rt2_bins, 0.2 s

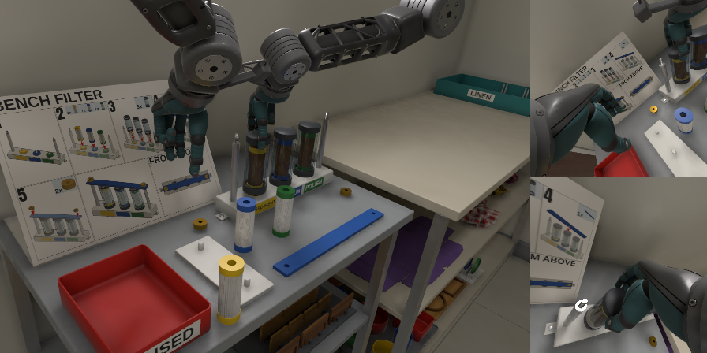R 264 27 174, 1 0 -100, 83 -56 1, 61, tips 14 8 125, 23 84 126, 6 83 126, -10 40 66. L 175 283 216, 0 0 -100, -98 17 0, 54, tips 15 -13 124, 23 -81 125, 6 -81 125, -10 -40 66. Base. Camera -325 630 487, 61 -66 -44, -70 -71 9

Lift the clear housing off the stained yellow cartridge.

0 127 128 128 128 128 97 103 129 122 128 128 127 128 128 126 128 128 128 128 128 128 128 128 128 128 112 128 128 128 128 128 128 128 128 128 128 128 128 128 128 128
